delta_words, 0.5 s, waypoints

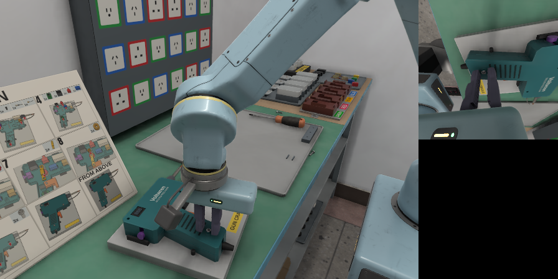R -4 348 370, 0 100 0, -96 0 28, 14. Base. Camera 414, 1 46 89, 100 -1 0

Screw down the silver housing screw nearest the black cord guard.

R right 2 near 7 ccw 63
